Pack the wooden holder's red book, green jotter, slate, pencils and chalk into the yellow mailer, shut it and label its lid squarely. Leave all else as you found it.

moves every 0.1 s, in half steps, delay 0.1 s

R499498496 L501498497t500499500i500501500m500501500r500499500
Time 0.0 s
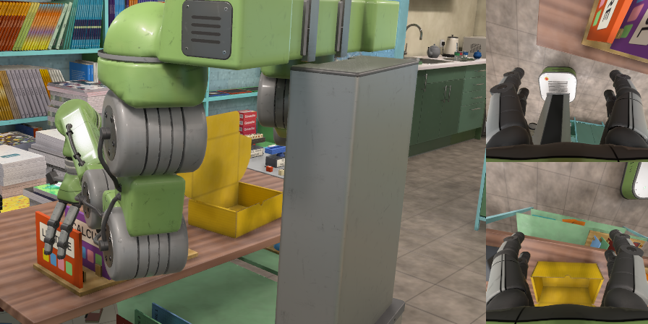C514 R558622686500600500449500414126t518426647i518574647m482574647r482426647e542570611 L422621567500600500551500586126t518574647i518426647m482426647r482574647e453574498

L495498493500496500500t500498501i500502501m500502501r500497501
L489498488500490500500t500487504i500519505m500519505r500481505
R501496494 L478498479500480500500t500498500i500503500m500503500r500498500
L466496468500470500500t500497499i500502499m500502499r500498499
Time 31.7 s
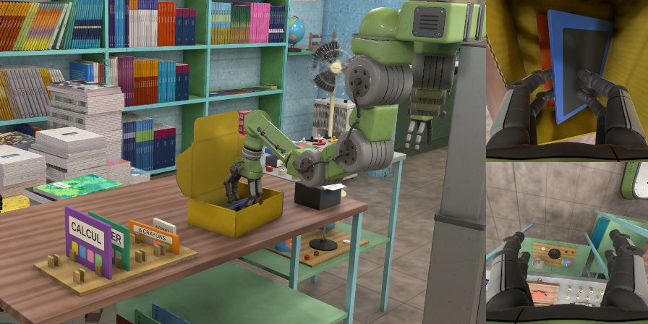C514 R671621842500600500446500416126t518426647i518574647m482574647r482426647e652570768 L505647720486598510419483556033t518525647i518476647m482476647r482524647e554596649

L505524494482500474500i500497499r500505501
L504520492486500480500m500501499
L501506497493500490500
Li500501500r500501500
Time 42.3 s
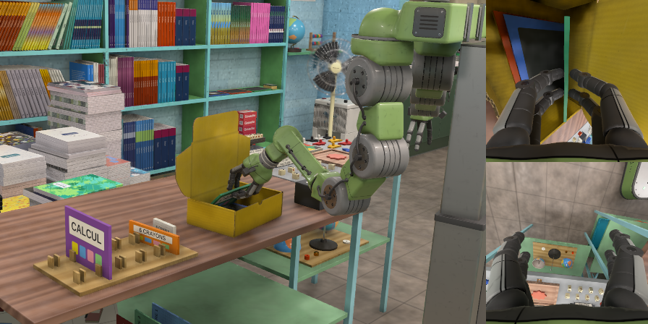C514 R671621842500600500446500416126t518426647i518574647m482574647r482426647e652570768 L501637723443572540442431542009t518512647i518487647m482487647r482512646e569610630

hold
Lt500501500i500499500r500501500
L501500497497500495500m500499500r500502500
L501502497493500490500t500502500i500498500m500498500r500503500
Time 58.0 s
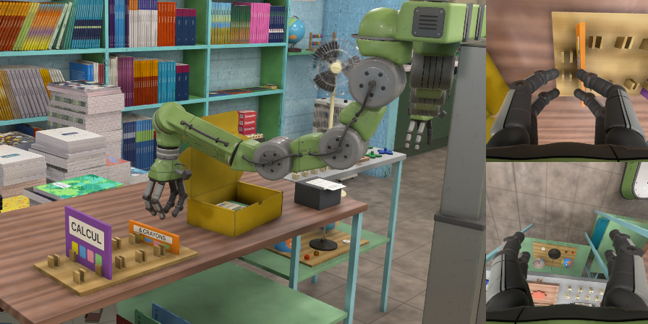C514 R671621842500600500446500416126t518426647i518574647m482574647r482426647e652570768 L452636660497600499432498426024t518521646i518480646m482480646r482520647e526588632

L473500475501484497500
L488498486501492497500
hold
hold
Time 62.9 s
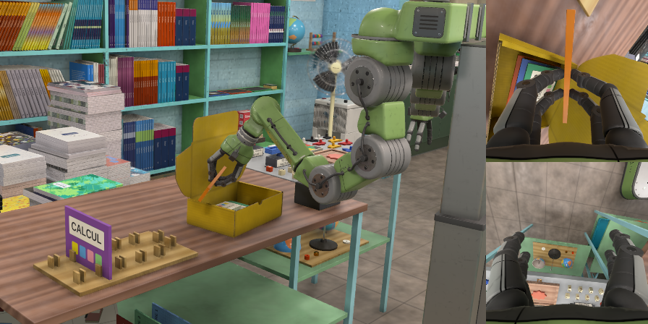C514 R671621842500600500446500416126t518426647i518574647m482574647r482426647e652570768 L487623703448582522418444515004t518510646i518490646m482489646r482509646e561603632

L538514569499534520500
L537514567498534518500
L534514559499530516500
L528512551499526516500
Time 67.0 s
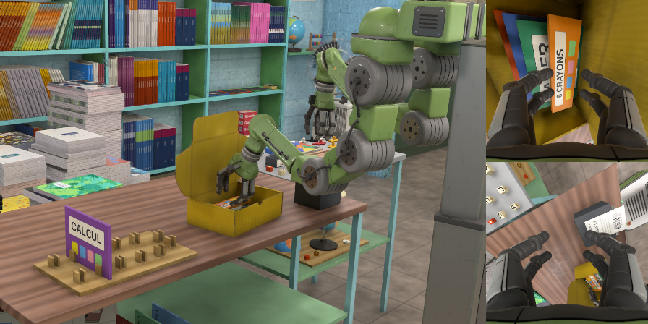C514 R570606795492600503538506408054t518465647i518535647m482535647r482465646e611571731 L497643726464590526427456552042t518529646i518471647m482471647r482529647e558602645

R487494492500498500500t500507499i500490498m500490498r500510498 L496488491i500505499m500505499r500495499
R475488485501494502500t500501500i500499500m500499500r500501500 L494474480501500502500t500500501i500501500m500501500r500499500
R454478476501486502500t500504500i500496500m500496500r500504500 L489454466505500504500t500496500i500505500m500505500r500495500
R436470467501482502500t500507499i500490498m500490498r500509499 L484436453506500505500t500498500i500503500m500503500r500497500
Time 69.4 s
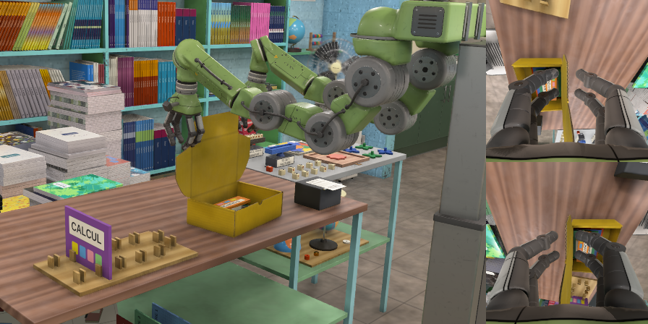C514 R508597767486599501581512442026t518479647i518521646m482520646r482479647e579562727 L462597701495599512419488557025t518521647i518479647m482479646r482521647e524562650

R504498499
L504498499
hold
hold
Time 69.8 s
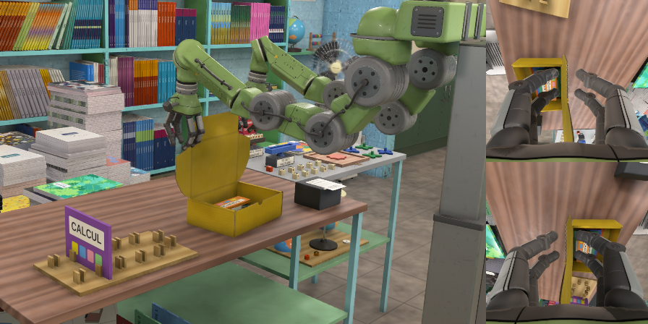C514 R509597767486599501581512442026t518479647i518521646m482520646r482479647e579562727 L462597701494599512419488557025t518521647i518479647m482479646r482521647e524562650

hold
R500504500498500497500t500501500i500499500m500499500r500501500 L500504500498500497500i500501500m500501500r500499500
R498512501494500492500t500502500i500498500r500502500 L498512504494500492500t500498500i500502500m500502500r500498500
R497522502491498487500t500505499i500495499m500495499r500506499 L496524505491500487500t500496499i500507498m500506498r500493498
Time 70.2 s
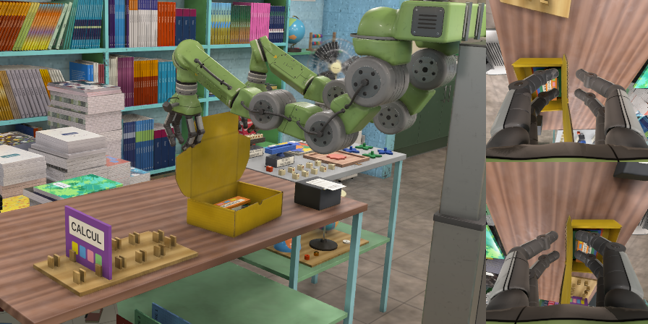C514 R509597767487599500581510442025t518479647i518520646m482520646r482479646e578561727 L462598702496599511418490557025t518521647i518479647m482480646r482521647e523562651

R495532503490498485500t500502500i500499500m500499500r500502500 L496532508491500487500t500498500i500502500m500502500r500498500
R497540502493498490500t500503499i500496499m500496499r500504499e482490512 L499540506494500492500t500497499i500505499m500505499r500495499
R501542497t500507498i500490497m500490497r500510497 L504540502498500497500t500493498i500510497m500510497r500489497e493506507
R503534493500500500500t500504501i500497501m500497501r500504501 L506534498t500496501i500503501m500503501r500496501e499510503
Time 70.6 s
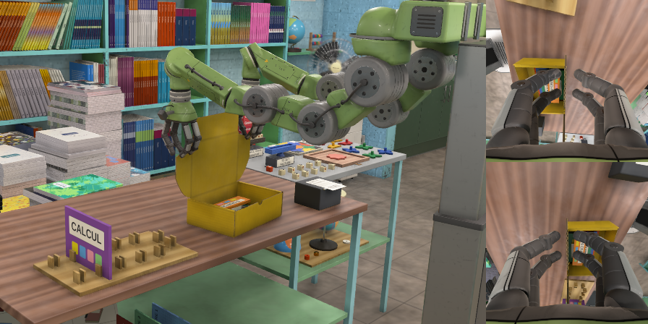C514 R507605768496600494582500443018t518483646i518517646m482517646r482483646e574558730 L461605703504600506418500557017t518517646i518484646m482484646r482516646e519558654

R504522495t500503501i500498501m500498501r500502501 L505520497i500502501m500502501r500497501
Rt500502501i500500502m500500502r500501502 L505510497t500498501i500501502m500500502r500499502
R502502499t500505500i500497501m500497501r500504501 L503502498500500500500t500495500i500504500m500503501r500496500
Rt500505500i500496500m500496500r500505500 L502500499t500495500i500505500m500504500r500495500
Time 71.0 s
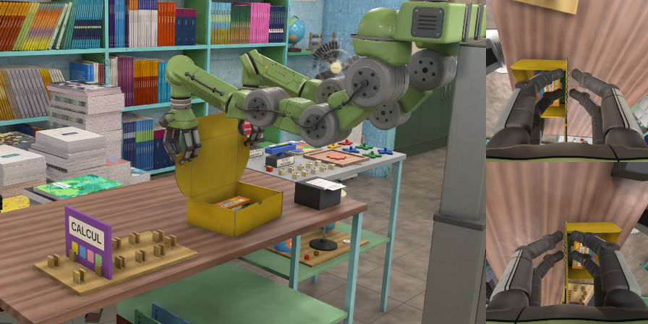C514 R508609768496600494582500443009t518488647i518513646m482513646r482488647e574561730 L461609703504600506418500557008t518513647i518488647m482488646r482511647e520561654

Rt500505500i500495500m500495500r500506500 Lt500495500i500505500m500505500r500495500
Rt500505500i500495500m500495500r500506500 Lt500495500i500505500m500505500r500495500
Ri500495500m500495500 Lt500499499i500502499m500502499r500498499
Rt500503498i500496498m500496498r500505497 Lt500493497i500511495m500511495r500490495
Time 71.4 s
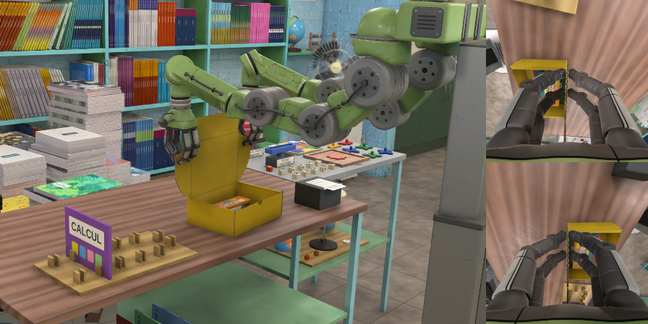C514 R507609768496600494582500443000t518493647i518509647m482509647r482492648e574561730 L461609703504600506418500557000t518508647i518492647m482491647r482507647e520560654

Rt500509495i500486493m500487493r500514492 Lt500487493i500520489m500519489r500481489
R503500498t500515492i500478488m500479488r500522487 Lt500483491i500524486m500524487r500476486
Rt500517491i500476486m500477487r500525486 Li500523487m500523487
L502494496
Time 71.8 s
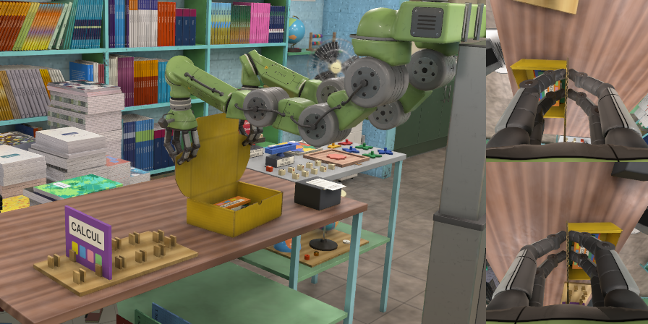C514 R507609768496600494582500443000t518494646i518508646m482507646r482494646e574561730 L461610703504600506418500557000t518507646i518493646m482492646r482506646e520561654

Rt500515492 Lt500485492r500478488
Ri500477487r500523487
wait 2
R505496497500504500500 L505496494500496500500
R507496495500512500500 L507494493500490500500
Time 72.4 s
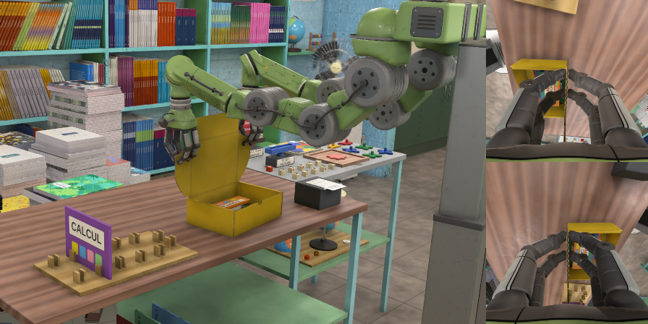C514 R507609768496600494582500443000t518495646i518508646m482507646r482494646e574561730 L461609703504600506418500557000t518506646i518493646m482492646r482506646e520560654

R510498493501522502500 L512496492501480502500
R512498489501530502500 L513496491501470502500
R515498487501534502500 L518498490501464502500
R515496487501538502500 L518496490501462502500
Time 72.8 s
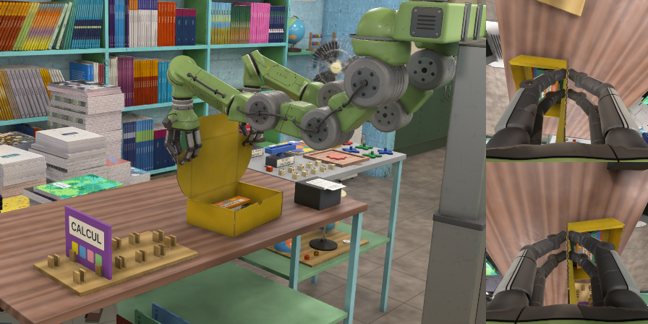C514 R508609767495600495573501432000t518494646i518508646m482507646r482494646e576564729 L463609702503600506411499546000t518507646i518493646m482492646r482505646e522563652

R516500484501540502500 L520498491503462501500
R513500484499540503500 L519498492503462501500
R512500482499538503500 L520498494504462502500
R514500481501538504500 L523498494504462502500
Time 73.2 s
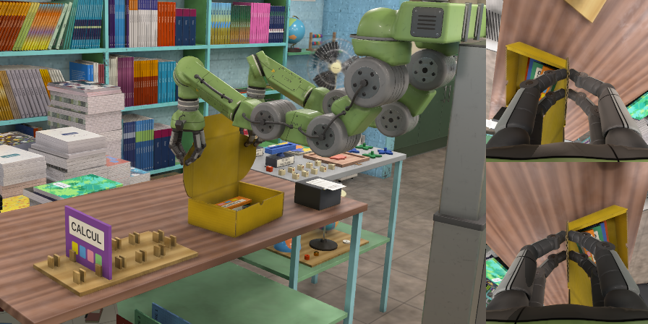C514 R511609764492600498553503415000t518494646i518507646m482508646r482495646e579569726 L466609701500600508402498521000t518507646i518494646m482492646r482505646e525569650

R512500479501540504500 L523498494504462502500
R512500479502540506500 L523498494507462503500
R512500479502538506500 L524500496507462503500
R511502478501538509500 L525500497507462503500
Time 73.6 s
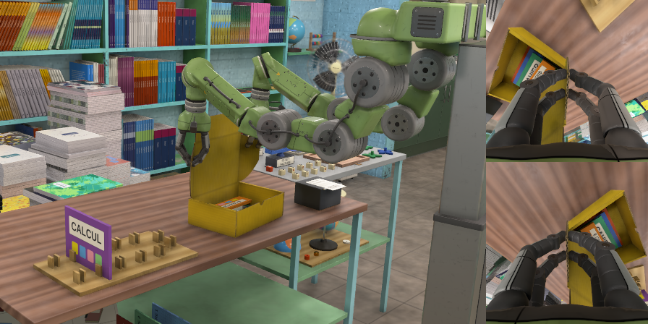C514 R513610761489599502527505404000t518494646i518507646m482508646r482495646e583574722 L469610700495599510400495495000t518507646i518494646m482492646r482505646e530575648

R510502479501538509500 L525500497508462504500
R510504479501538509500 L525502497508462504500
R509504477500538510500 L525502497509462503500
R509504477500536510500 L523502499511462505500
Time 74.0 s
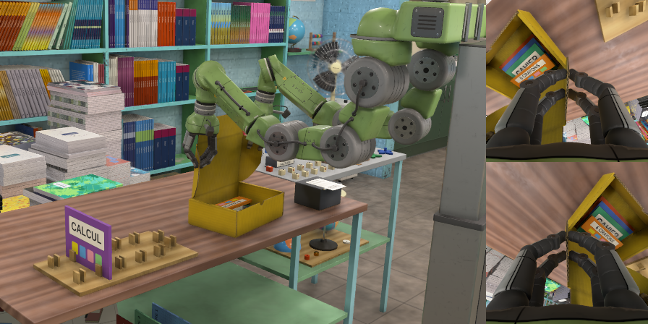C514 R515610757484599507500507400000t518494646i518507646m482508646r482494646e586581718 L473610699489599513406493468000t518507646i518494646m482492646r482506646e535581646

R509506477501536512500 L524502500512464504500
R509506477502536513500 L524504500512464504500
R507506475500536514500 L524504500512464504500i500521488
R506506477500536514500 L524506500513464505500
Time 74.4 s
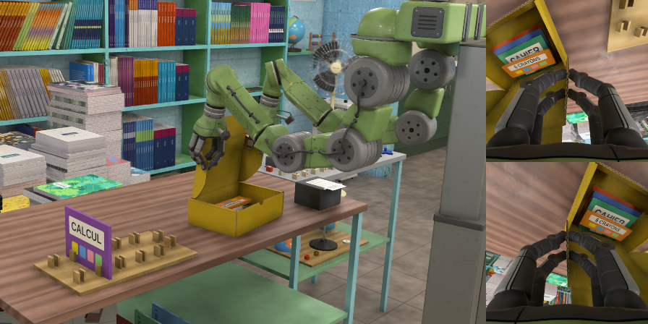C514 R516611753479597512474507404000t518494646i518507646m482508646r482494646e590587714 L478611699482597516417494444000t518507646i518494646m482492646r482506646e540588644

R506508477500536514500 L523506501515466504500
R506508477499536516500 L523506501516466506500
R504508478500534517500 L523508501516466506500
R505510479501532519500 L523510501516468506500
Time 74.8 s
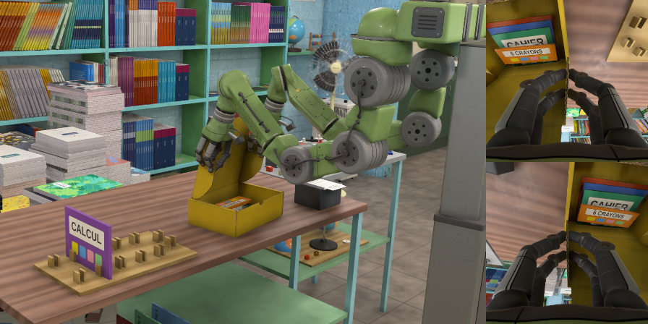C514 R517613749473595518450502414000t518494646i518507646m482508646r482494646e594594710 L482613700474595520434498425000t518507646i518494646m482492646r482506646e545595642

R510514479504528519500 L523512499518474509500
R514520478508520522500 L527518493520480515500
R521526478515510526500 L527526486520490522500
R526532477520502530500 L528530481519500528500
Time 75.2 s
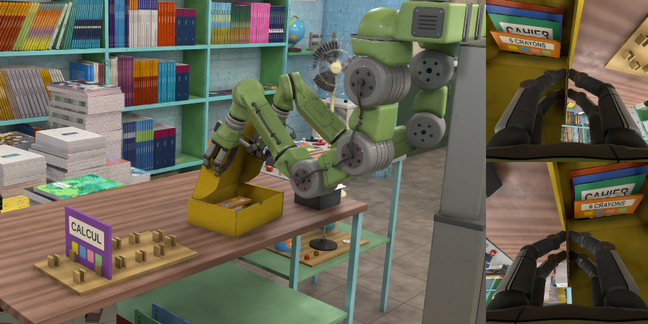C514 R519615746465590526434496425000t518494646i518507646m482507646r482494646e600602705 L486616699464590525450504413000t518507646i518494646m482492646r482506646e552603637

R528534481524494527500 L527534479519506531500
R527534483526490523500 L522532480517510532500
R522530490527484518500 L516528481510514529500
R518524495525482512500 L510522483503518525500t500488494i500516492m500517491r500483491
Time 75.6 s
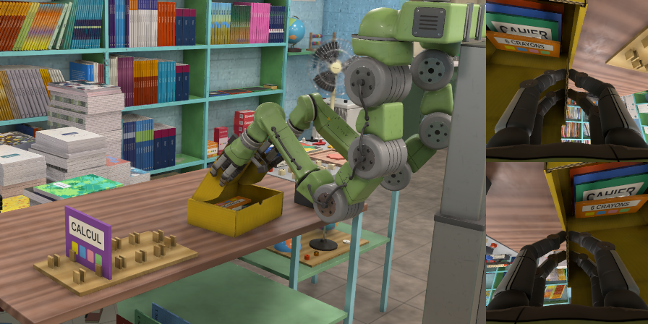C514 R524621742449577538436496423000t518494646i518507646m482507646r482494646e618612697 L490621696448577537447505415000t518507646i518494646m482492646r482506646e566613624

R513514498518484505500 L505514489498516518500t500496498i500506497m500506497r500494497
R507508500513488501500 L503508493496512512500t500501500i500499500m500499500r500501500
R503504501 L502504496497506507500t500502500r500501500
Lt500502500i500499500m500498500r500501500
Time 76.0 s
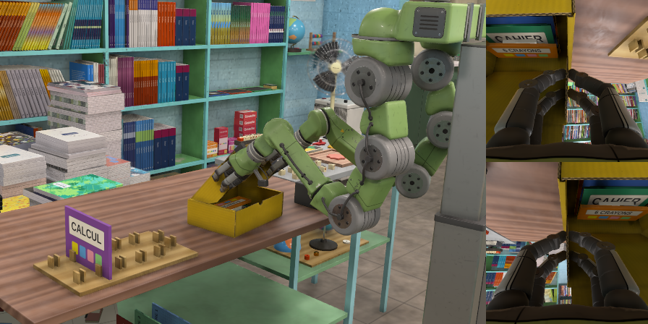C514 R526624742441569542444503417000t518494646i518507646m482507646r482494646e628615694 L491624694442569542439497421000t518507646i518492646m482492646r482508647e573616616

Lt500503500i500499500m500497500r500501500
Lt500506500i500495499m500494500r500506499
Lt500507500i500492499m500493500r500509499
Li500492500r500508500
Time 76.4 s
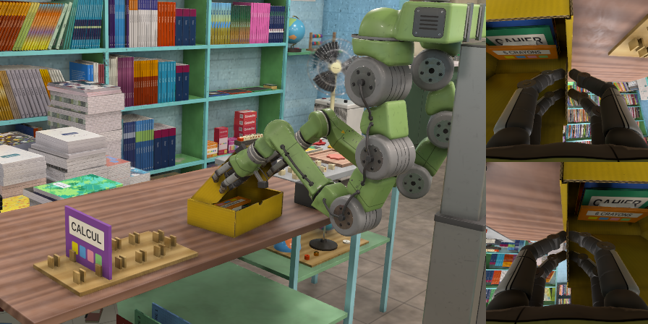C514 R526625742441569542445504417000t518495646i518508646m482507646r482494646e629615694 L491625693441569543438496422005t518511646i518490646m482489646r482510647e574616615

L500498500i500495501r500504501
L500500500i500499501m500498501
L500500500
hold
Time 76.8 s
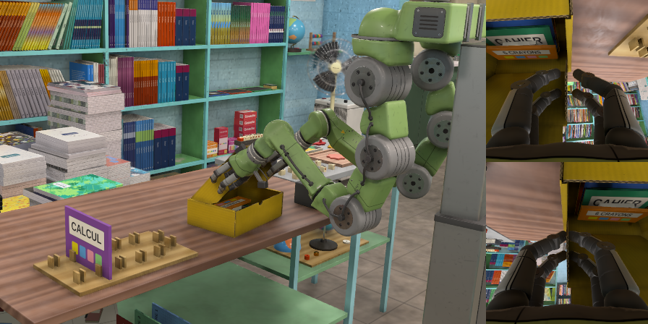C514 R526625742441569542445504417000t518495646i518508646m482507646r482494646e629615694 L491625694441569543438496422018t518516646i518483646m482484646r482517647e573616615

hold
L502496499t500502501i500499500m500499500r500501500
L503494498t500503501i500497500m500498500r500503500
L508490494
L515482490t500502500m500498500
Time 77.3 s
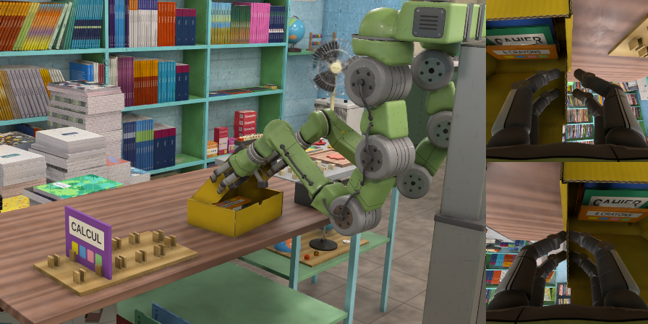C514 R526625742441569542445504417000t518495646i518508646m482507646r482494646e629615694 L491624693441569543438496422020t518518647i518482646m482482647r482518647e573616615

L526470485498504501500
Rt500516491i500478488m500477487 L535462481493506505500
L542460483488514511500
L548464489481522515500
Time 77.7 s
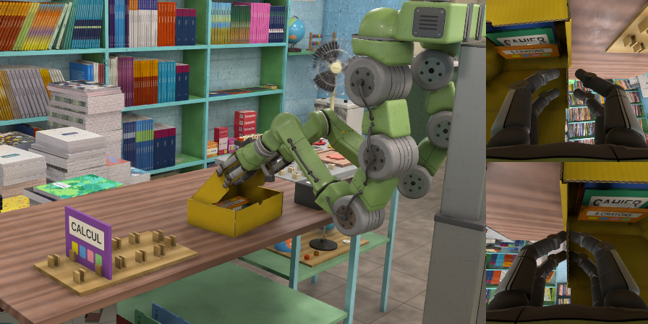C514 R526625742441569542445504417000t518495646i518508646m482507646r482494646e629615694 L497618690441569542436492424023t518520647i518480647m482480647r482520647e575616614

L551468494475528520500
L552470498471532522500
L547472501470536523500
L544472504469536522500
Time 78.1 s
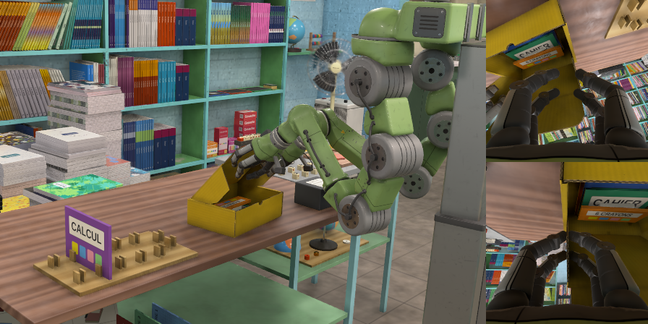C514 R526625742441569542445504417000t518495646i518508646m482507646r482494646e629615694 L507612689440568543424470442023t518520647i518480647m482480647r482520647e578615611

L538472506470536523500
L535470508470536523500
L531470510470536523500
L531468513470534523500
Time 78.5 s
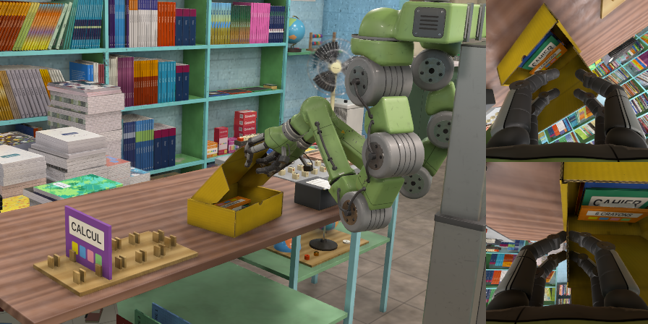C514 R526625742441569542445504417000t518495646i518508646m482507646r482494646e629615694 L514606691440568543420448471023t518520647i518480647m482480647r482520647e578613610

L526468516468534524500
L522466521468536524500
L516464530470536523500
L510462539470536523500
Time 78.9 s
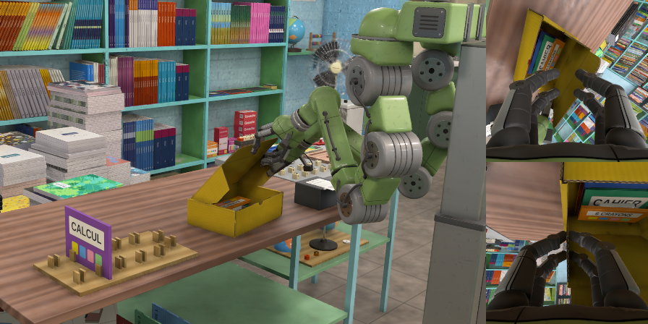C514 R526625742441569542445504417000t518495646i518508646m482507646r482494646e629615694 L519599695440567543427432504023t518520647i518480647m482480647r482520647e577609614

L507462542471534522500
L503462539475530520500
L503472529481524515500
L502480518488516511500
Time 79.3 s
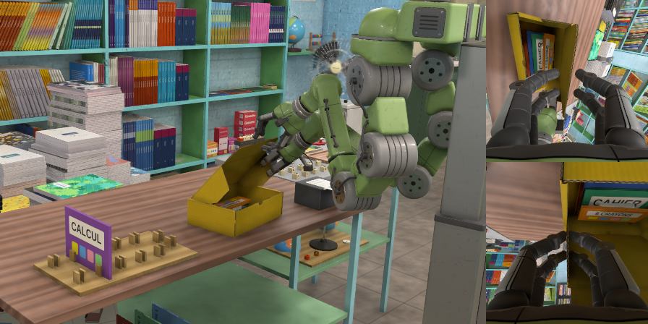C514 R526625742441569542445504417000t518495646i518508646m482507646r482494646e629615694 L520592703440567543442426533023t518520647i518480647m482480647r482520647e574604623

L503490508493508505500
hold
hold
hold
L495508503m500501500
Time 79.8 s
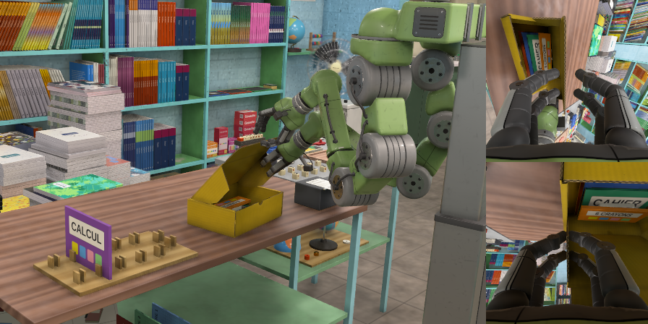C514 R526625742441569542445504417000t518495646i518508646m482507646r482494646e629615694 L520590705440567543446426539023t518520647i518480647m482480647r482520647e574603626

Rt500515492i500479489r500522488 L488518508t500498500i500502500m500502500r500498500
L480528514501498502500t500495499i500506499m500507498r500493498
Rt500511494i500484492m500483491r500516491 L477534516t500497500i500502500m500503500r500497500
R503498498t500504499i500494498m500494498r500506498 L480530514t500495500i500505500m500505500r500495500
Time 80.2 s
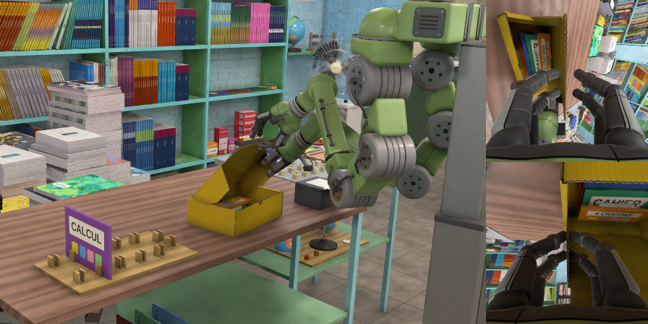C514 R526625742441569542445504417000t518495646i518508646m482507646r482494646e629615694 L517595707439567543446426539017t518517646i518483646m482484646r482516646e573604626

R503496498t500499500i500501500m500501500r500499500 L487520509t500496500i500504500m500504500r500496500
Rt500499500i500501500m500501500r500499500 L493510505500500500500t500495500i500504500m500505500r500495500
Rt500498499i500501499m500501499r500498499 Lt500495500i500505500m500505500r500495500
Rt500498499i500502499m500502499r500498499 Lt500495500i500504500m500504500r500496500
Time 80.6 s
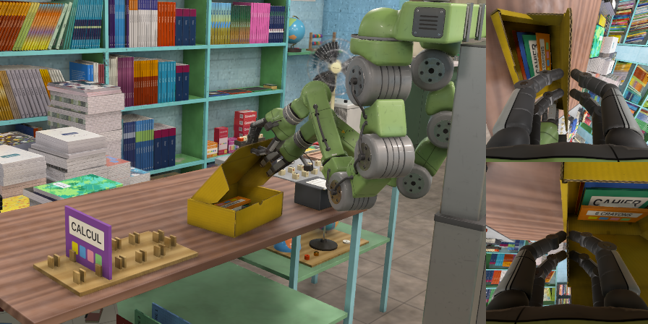C514 R526625742441569542445504417001t518493646i518510646m482510646r482492647e629615694 L514599709439567543446426539008t518512646i518487646m482488646r482512646e573606626

Rt500494500i500505500m500505500r500493500 Lt500495500i500504500m500505500r500495500
Rt500492500i500509500m500508500r500492500 Lt500499500i500505500m500505500r500495500
Rt500493501i500506501m500506501 Lt500501500m500505500r500495500
Ri500503501 Li500502500m500500499r500500499
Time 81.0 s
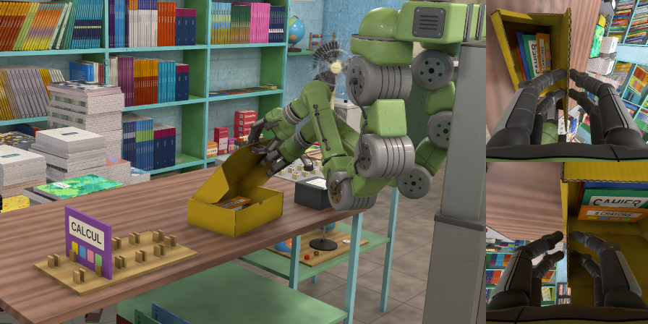C514 R526625742441569542445504417014t518486646i518515646m482515646r482486646e629615694 L514599709439567543446426539001t518509647i518492647m482492647r482508647e572606626

Lt500492497i500507497m500508496r500490496
Lt500486494i500516492m500517491r500482491
Lt500482491i500522487m500523487r500475486
Lt500484492r500477487
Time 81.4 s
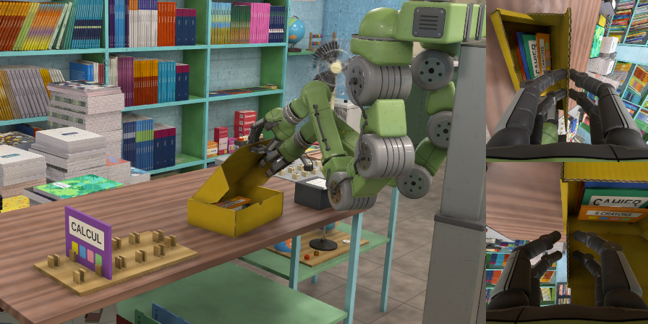C514 R526625742441569542445504417018t518484647i518517647m482517647r482484646e629615694 L514599709439567543446426539000t518507646i518493646m482494646r482507646e572606626

hold
Lr500478488
Lm500522488
hold
Rt500498500i500501500m500501500r500498500
R503498498
R505494497t500497500i500502500m500502500r500497500
R512486492m500502500
R518476488t500498500i500502500m500502500r500498500
